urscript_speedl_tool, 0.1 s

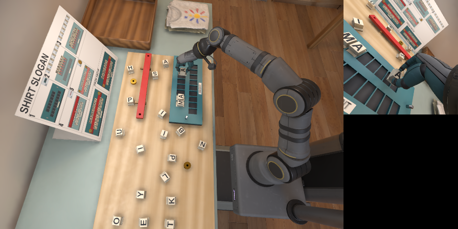R 93 662 479, 0 100 0, -100 0 7, 11, tips 13 22 104, 13 54 105, 5 37 55. Base. Camera 739, 6 93 37, 100 -7 0

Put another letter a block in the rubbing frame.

speedl(in_tool([-0.005, 0.002, 0.021, -0.05, 0.00, 0.00]), a=5)
rq_move(255)
set_thumb([0.000, 0.000, 0.000])
set_index([0.000, 0.000, 0.000])
set_middle([0.000, 0.000, 0.000])
set_base([0.000, 0.000, 0.00])
